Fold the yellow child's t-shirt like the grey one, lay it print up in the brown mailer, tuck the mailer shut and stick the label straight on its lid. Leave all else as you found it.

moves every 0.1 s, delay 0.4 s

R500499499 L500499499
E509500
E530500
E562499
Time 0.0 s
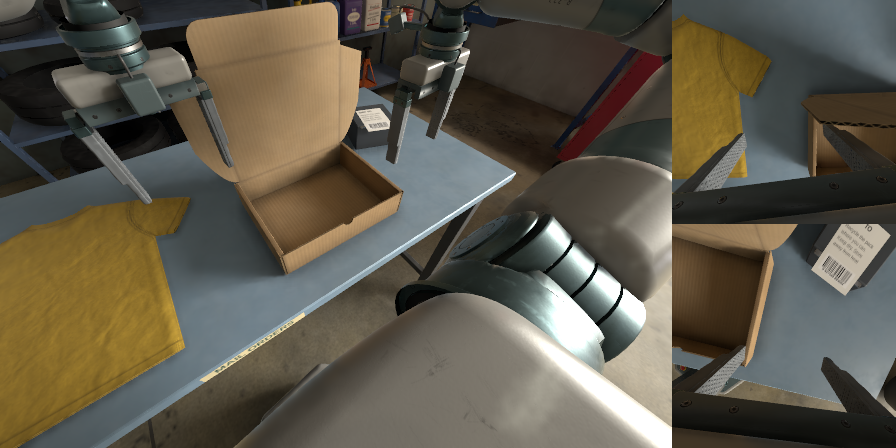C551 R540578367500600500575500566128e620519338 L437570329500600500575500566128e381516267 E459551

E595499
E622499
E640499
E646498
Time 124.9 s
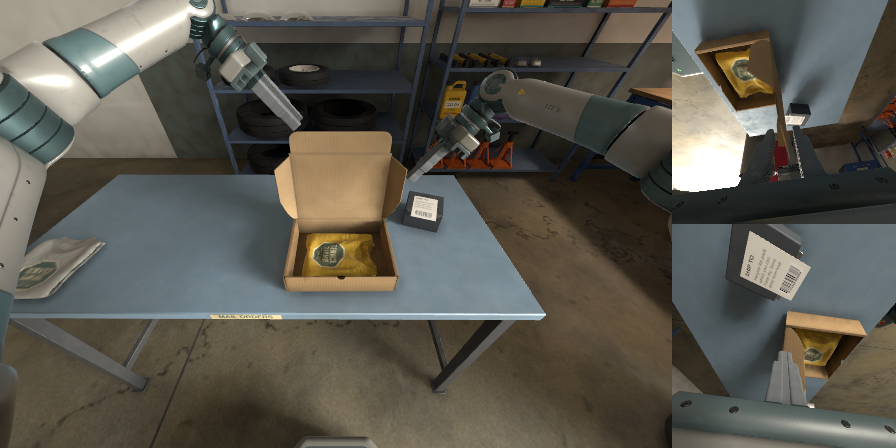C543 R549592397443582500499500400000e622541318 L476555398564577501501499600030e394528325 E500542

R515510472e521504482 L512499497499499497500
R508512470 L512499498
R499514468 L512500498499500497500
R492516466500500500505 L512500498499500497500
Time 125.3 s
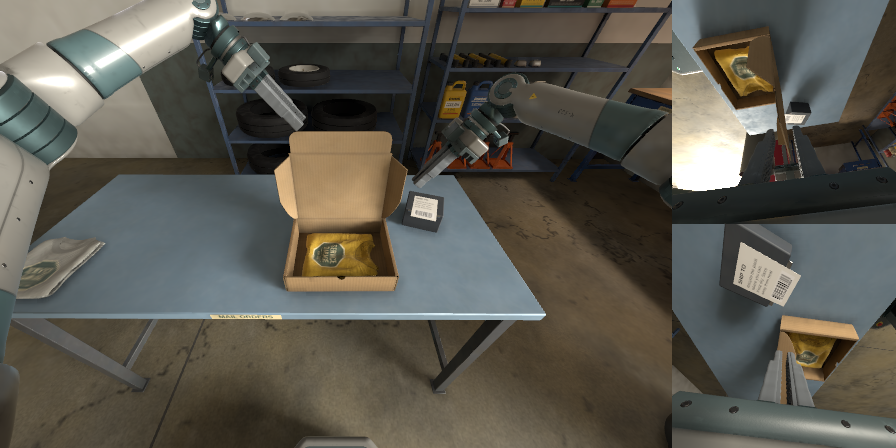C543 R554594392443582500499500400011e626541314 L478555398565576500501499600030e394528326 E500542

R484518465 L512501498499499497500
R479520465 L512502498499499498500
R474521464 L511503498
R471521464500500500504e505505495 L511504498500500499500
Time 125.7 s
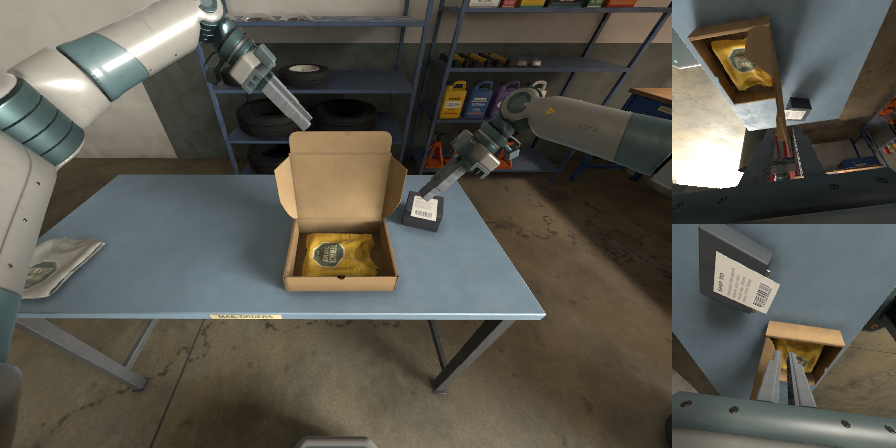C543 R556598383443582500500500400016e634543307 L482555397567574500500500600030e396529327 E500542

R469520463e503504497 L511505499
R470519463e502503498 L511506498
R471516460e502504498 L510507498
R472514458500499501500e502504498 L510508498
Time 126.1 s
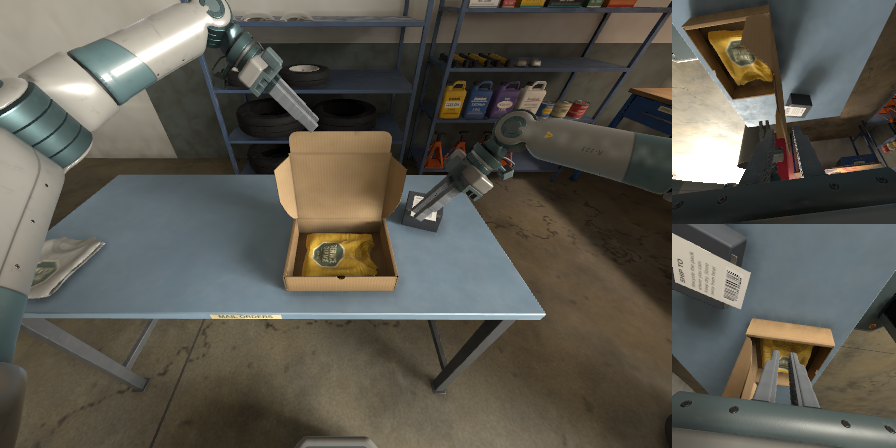C542 R550605371443582500500500400020e639545303 L486556397569572499499502600030e397531328 E500542

R473511456e502502498 L509509499
R473510457 L508510499
R474510462 L508510499
R475511468499499500500 L507511498
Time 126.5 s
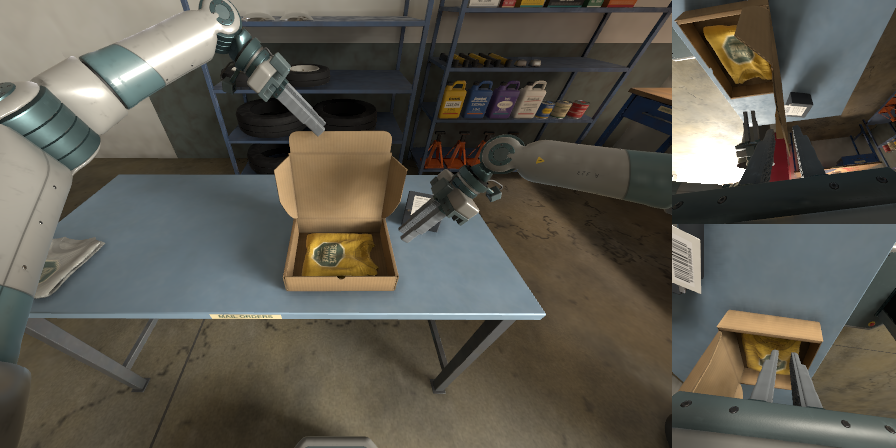C543 R540612359443582501499500400020e640546301 L490558397569572499499501600030e398532328 E500542

R476513478 L507510499
R478515486 L506510499
R480518493 L505509499
R483520497 L504508498
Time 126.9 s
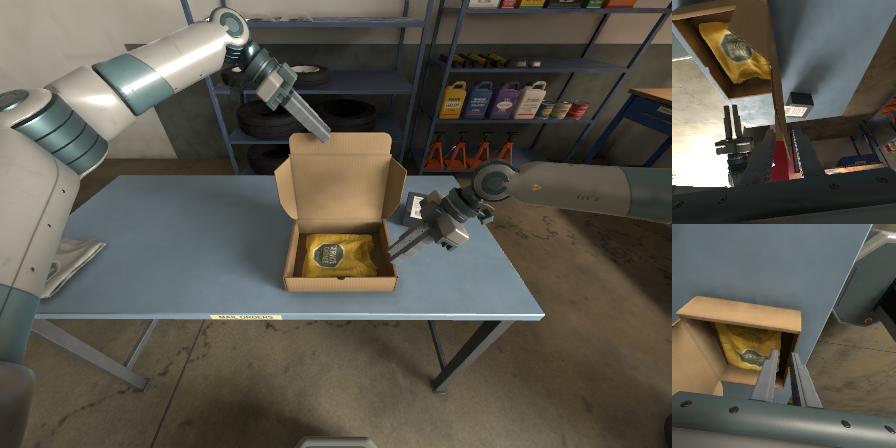C542 R531616346443582500500500400020e641547300 L493562397569572499499501600030e399534329 E500542

R488515498 L502505498
L501502498
hold
R499499499
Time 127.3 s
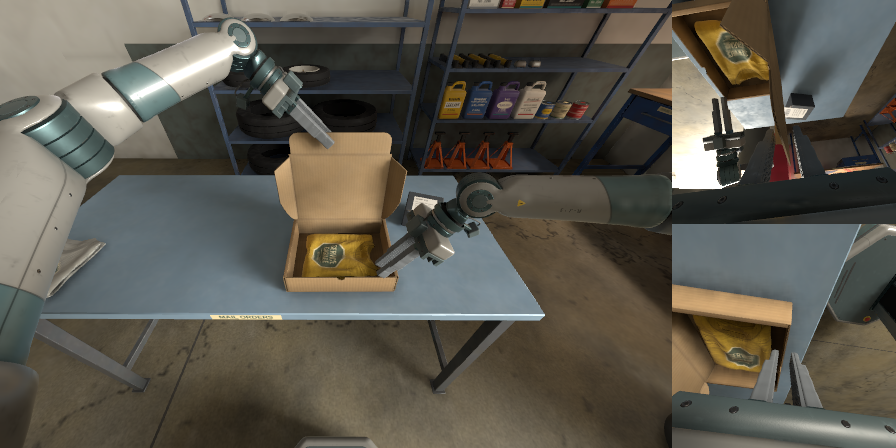C542 R524622341443582499501500400020e638549304 L496566397569572499499501600030e400536330 E500542

R499499499
hold
hold
hold
R499499499 L499499498
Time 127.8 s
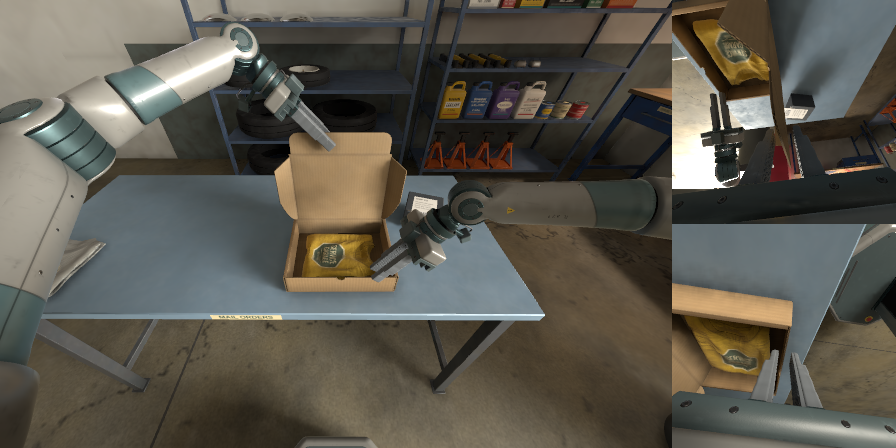C542 R522625341443582499501500400020e636551306 L496567397569572500499501600030e400537330 E500542

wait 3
R496503499e495499505
R493507499
R490512499
R489515499
R488516499
R488516499
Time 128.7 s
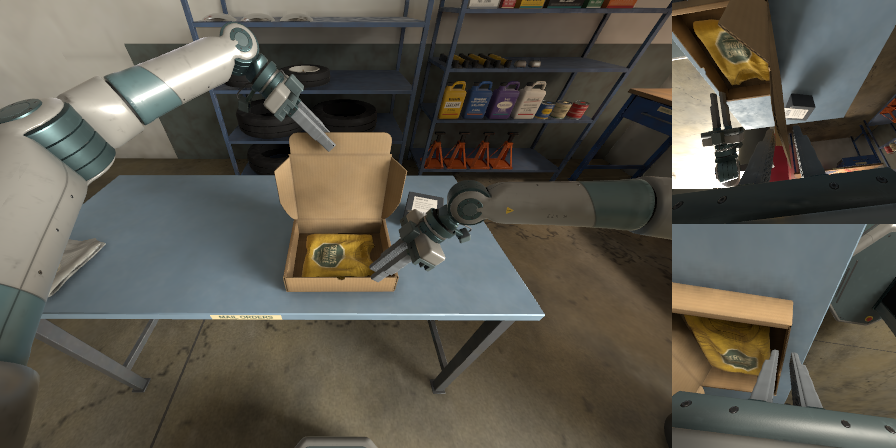C542 R522625341443582499501500400020e636551307 L496567397569572499499501600030e400537330 E500542

R489514499
R490512499501500500487 L499499499500500500476
R493508499 L499499498
hold
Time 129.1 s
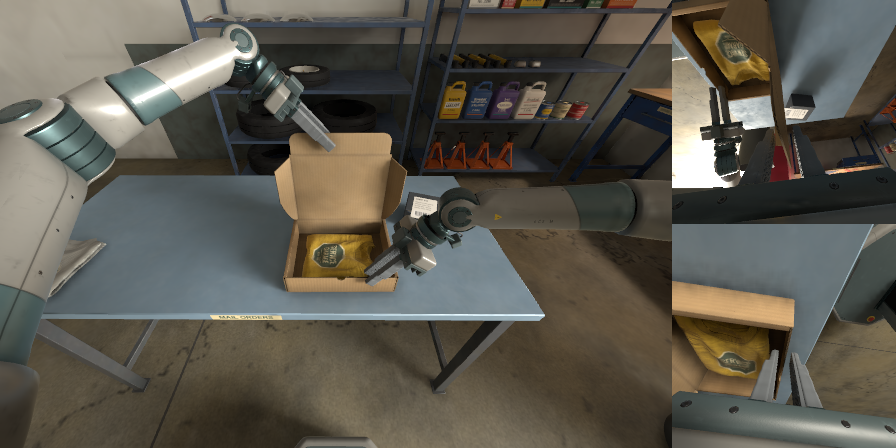C542 R518630341443582499501499400020e633552310 L496567397569572499499501600030e400537330 E500542

L500499497
hold
hold
hold
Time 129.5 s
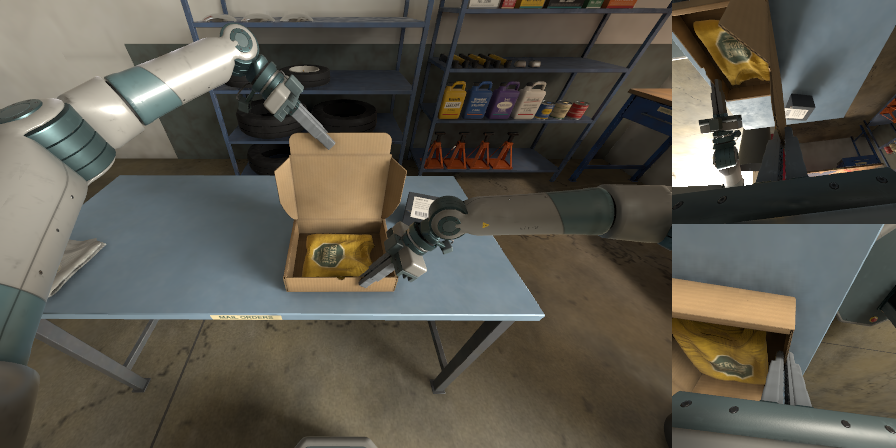C542 R515635341443582499501500400004e630555312 L496567397569572499499501600003e400537330 E500542

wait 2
L499499498505500500500
L499499497509500500500
L499499496512500500500
L499499495514500500500e482499491
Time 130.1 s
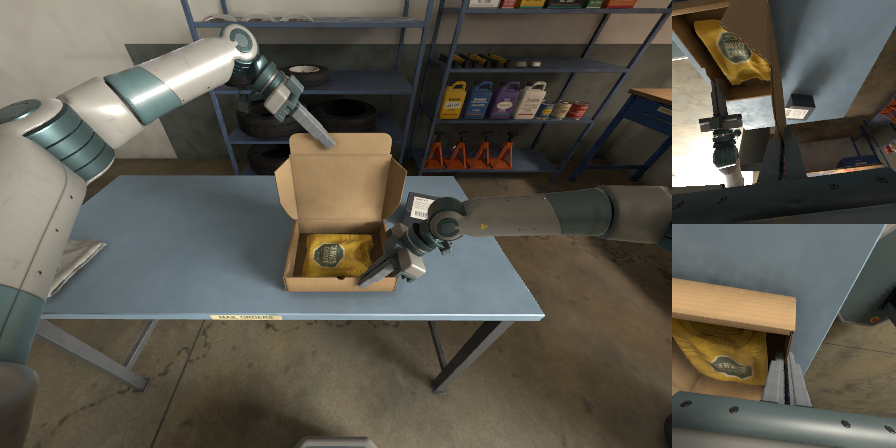C542 R515635341443582500501500400004e630555313 L496567397569572500499501600003e400537330 E500542

Re498499501 L499500495515500500500e481498490
L499500495517500500500
L499500495518500500500
L499501495519500500500
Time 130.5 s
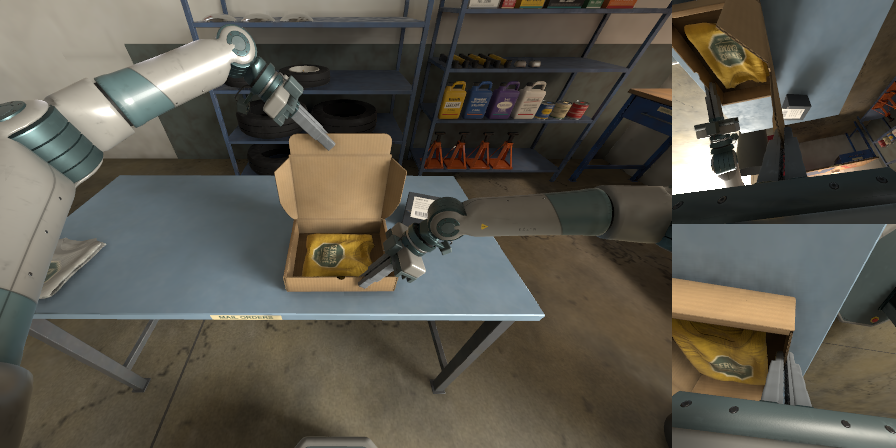C542 R515635341443582500501500400004e630555313 L496567396569572506499492600004e396537329 E500542

L499501495520500500500
L499502495520500500500
L499502496521500500500
L499503496522500500500
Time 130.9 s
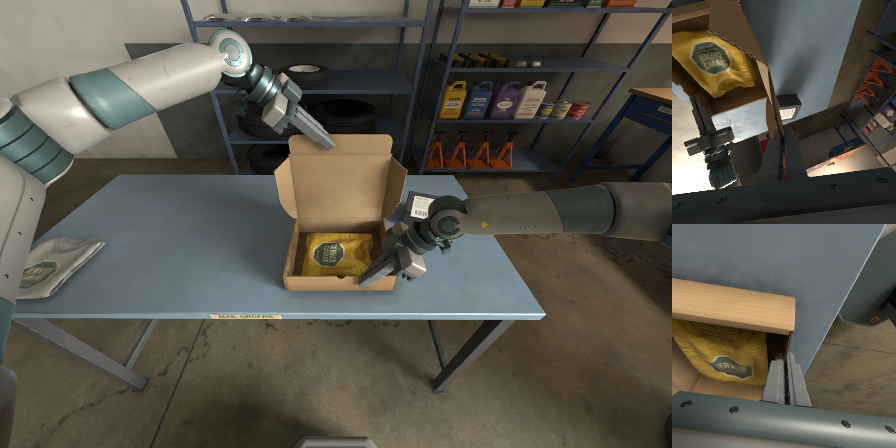C542 R515634341443582500501500400004e630554313 L496567395569569520499473596005e389535325 E500542

L500504496522500500500
L499504496523499500500e485503490
L499505496523499500500e486506491
L499505496523500500500e488511493
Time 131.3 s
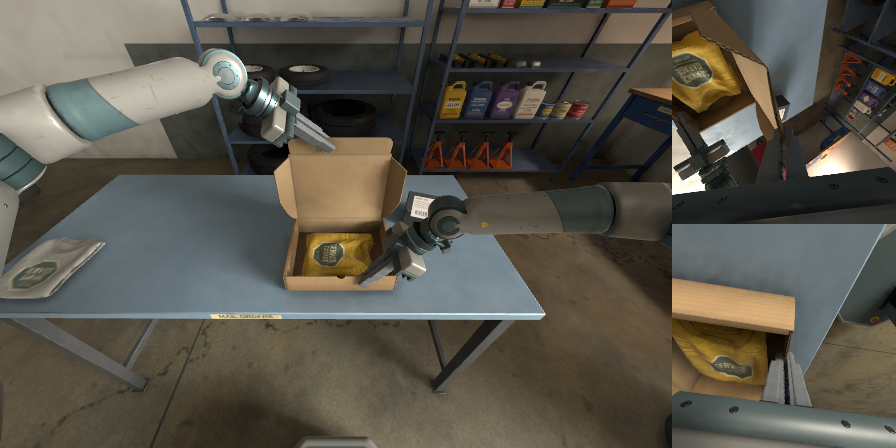C542 R515634341443582500501500400004e630554313 L496567394569563535500452588005e382536321 E500542

L500505496523500500500
L500505496523500500500e491536498
L500506496523500500500e492550499
Re499501502 L500506497522500500500e494560499
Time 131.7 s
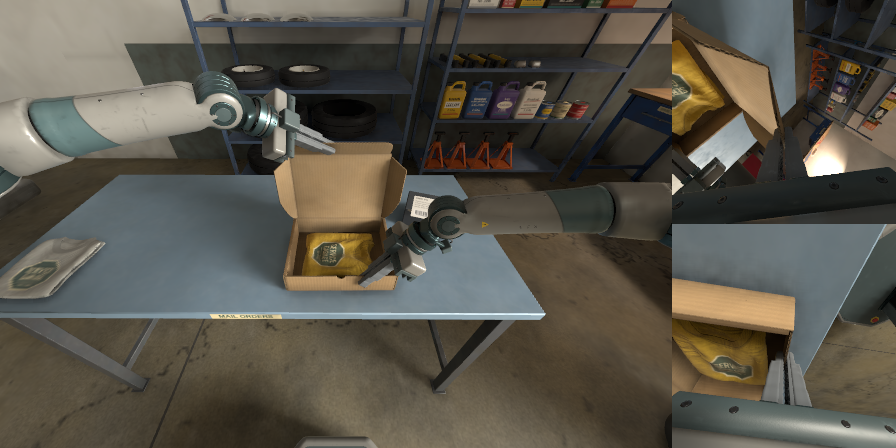C542 R515634341443582500501500400004e630554313 L496568392569552550499431573005e376536317 E500542

L500505498522500500500e497564498
L500505499522500500500e500567496
L500505499522499499500e503567494
L499505499521499499500e504566491
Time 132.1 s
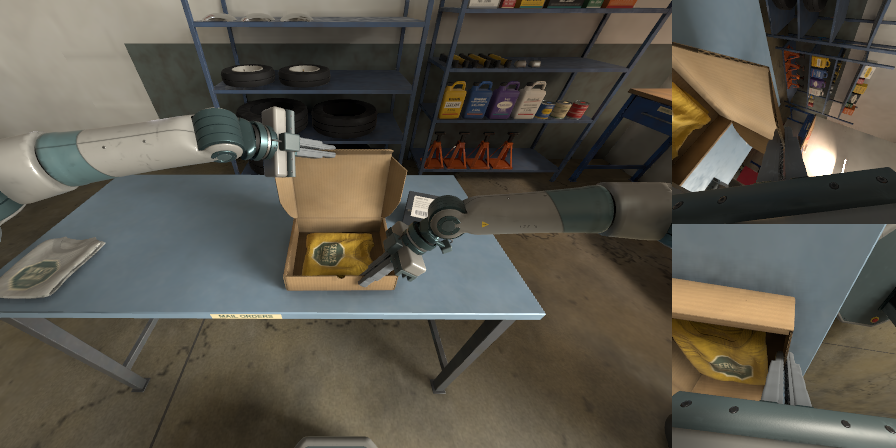C542 R515634341443582500501500400004e630554313 L496569391569536563500413550004e372550315 E500542

L499506499521499500500e506564489
L499506500520499500500e508563487
L499506501519499500500e510560486
L498505501518499500500e510553486
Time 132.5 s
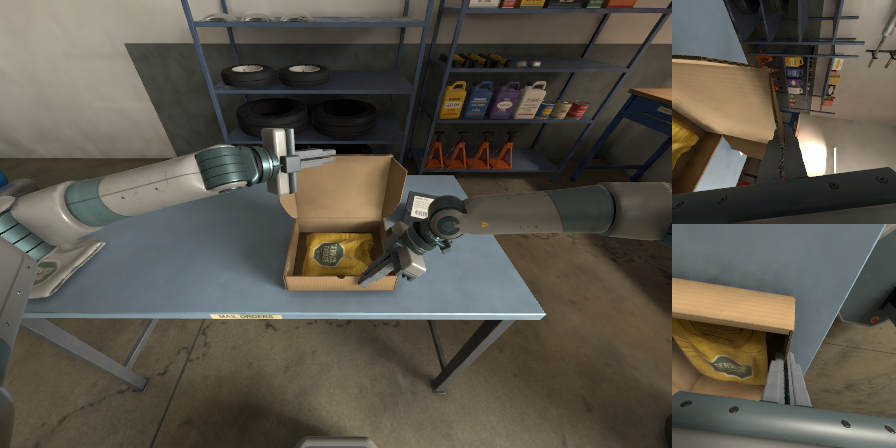C542 R515634341443582500501500400004e630554313 L496571390569522569500405530004e371566314 E500542

L498505501517499500500e509545486
L498505501516499500500
L498505501515500500500
L498505501513500500500
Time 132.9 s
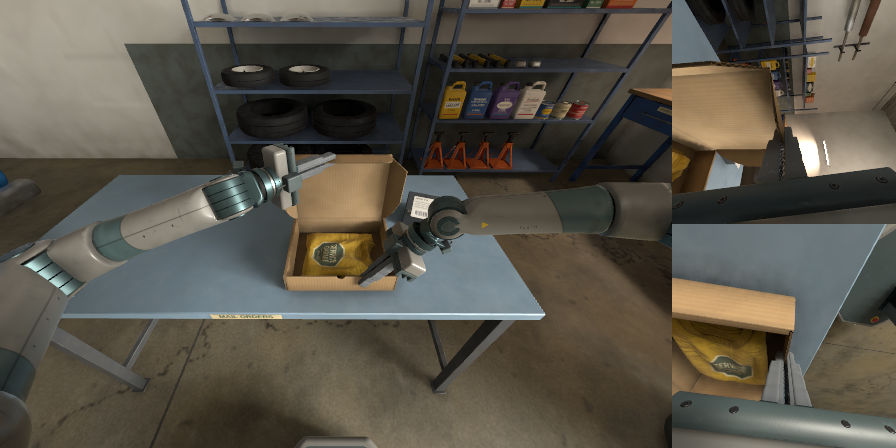C542 R515634341443582500501500400004e630554313 L496572390569506572500400508004e373586310 E500542

L499504501509499500500
hold
hold
hold
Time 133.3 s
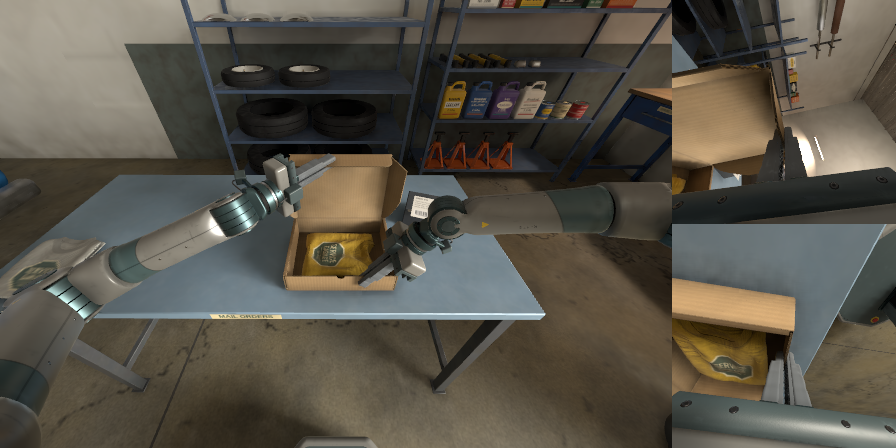C542 R515634341443582500501500400004e630554313 L496573390569493572500401489004e375599306 E500542

hold
L499502502505500500500
L499502502510500500500
L499503502514500499500
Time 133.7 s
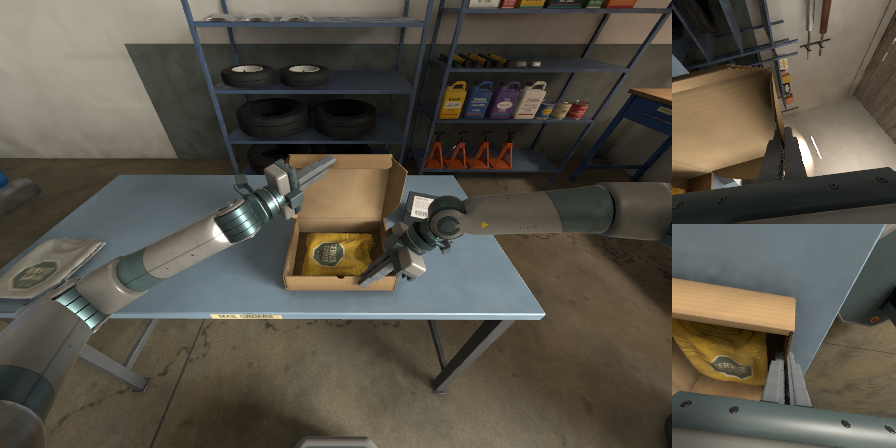C542 R515634341443582500501500400004e630554313 L496574390569488571500401483004e377604304 E500542

L499504502517499499500
L499504501518499500500
R500499498 L498505502518499500500
L498505502517499500500
L498504503516499500500
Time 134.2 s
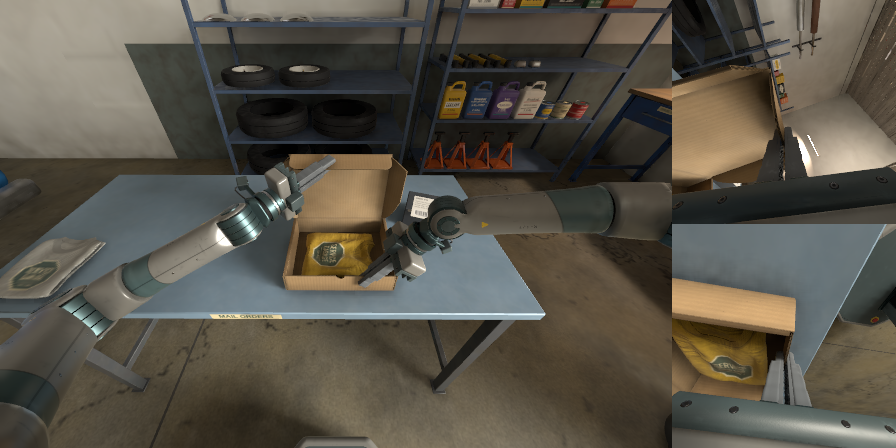C542 R515634341443582500501500400004e630554313 L496574390569482570500403475004e379610302 E500542

L498504503514499500500
L498504503512499500500
L498503502509499499500
hold
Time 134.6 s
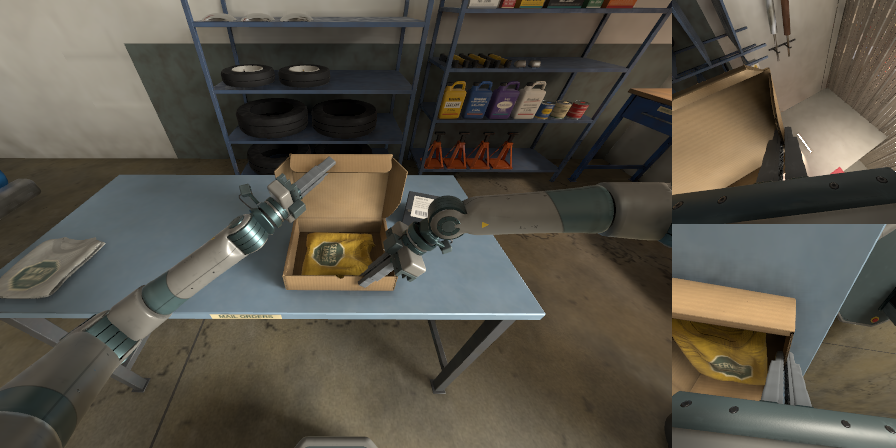C542 R515634341443582500501500400004e630554313 L496575390570468564500410456004e387623296 E500542

hold
R500499499500500500497
R499499499500500500503
hold
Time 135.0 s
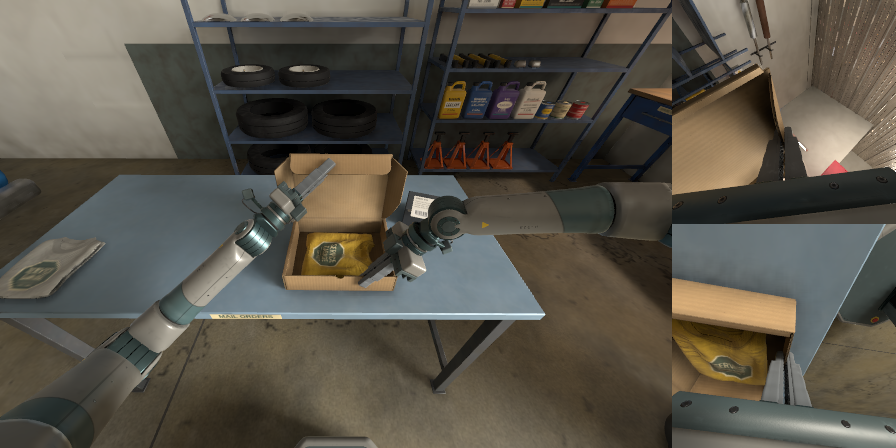C542 R515634341443582500501500400004e630554313 L496576391569459559500418443004e395631292 E500542

L499501500
hold
R500500499
hold
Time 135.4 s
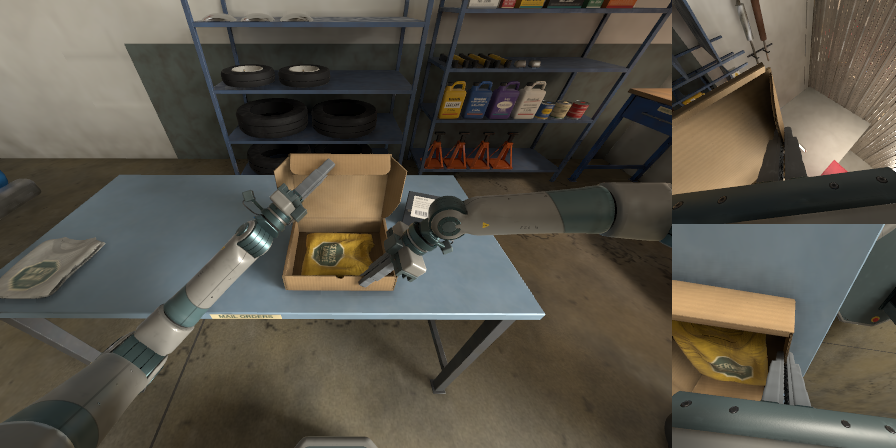C542 R515634341443582500500500400003e630554313 L496576391569458559500419441004e397633291 E500542

hold
L499499499494500500500
L499498499488500500500
L499496498482500500500
L499495497478500500500e460451523
L500495497477500500500e462444526
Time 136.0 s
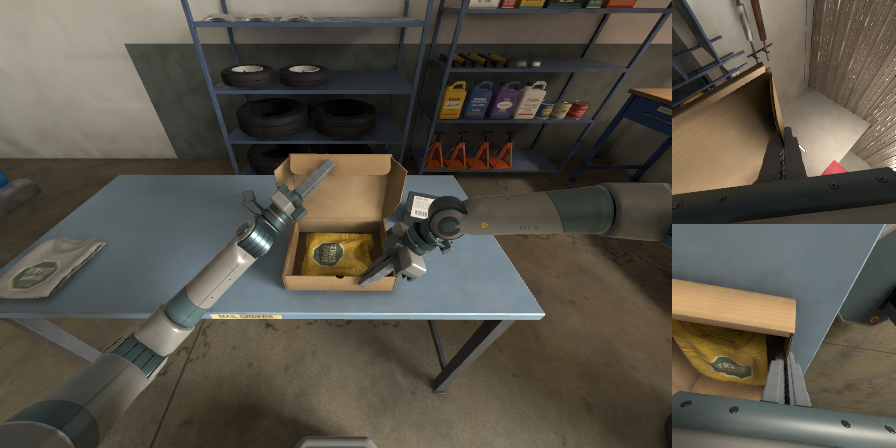C542 R515634341443582500501500400004e630554313 L496576391569458559500419441003e397633291 E500542

L500494497476500500500e467441527
R500499499500500500497 L499494498476501500500e474443525
L499494498476501500515e479444523
L499494498477500500500e484446521
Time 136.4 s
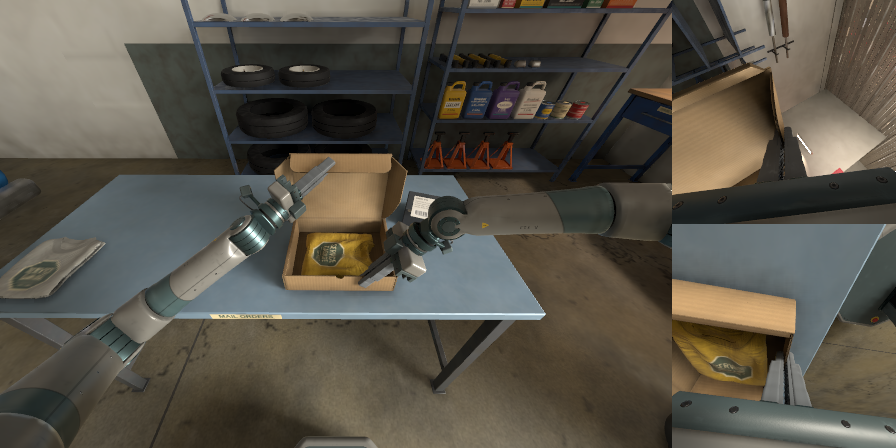C542 R515634341443582500501500400004e630554313 L496575390569473568500407463003e384618298 E500542

L500494498477500500519e489451519
L500494498477500500500
L500494499477501500504
L500494498478501501500
